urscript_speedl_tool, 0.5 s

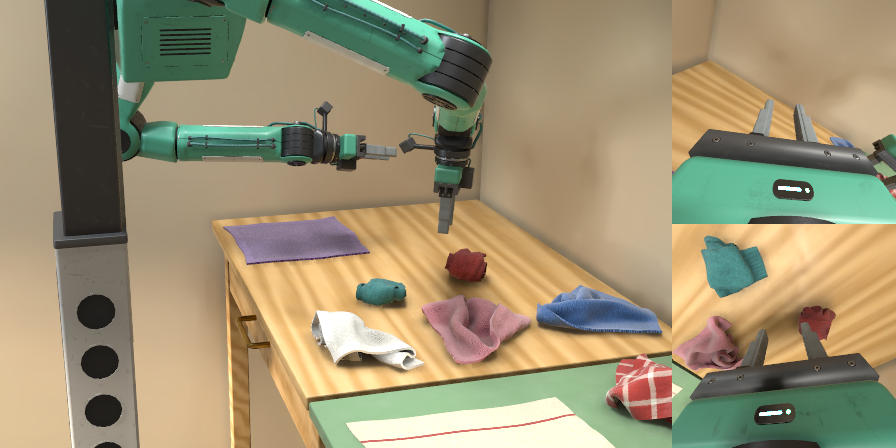R 214 571 1837, -6 100 0, 23 1 97, 50. L 113 496 2108, 94 16 30, 34 -37 -86, 30. Base. Camera 846, 0 30 95, 100 0 0

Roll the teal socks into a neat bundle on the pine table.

speedl(in_tool([0.010, -0.005, -0.006, -0.01, -0.01, -0.01]), a=5) # right
rq_move(140) # right
speedl(in_tool([0.004, -0.005, 0.002, 0.02, 0.00, -0.30]), a=5) # left
rq_move(184) # left
set_base([0.000, 0.000, 0.000])
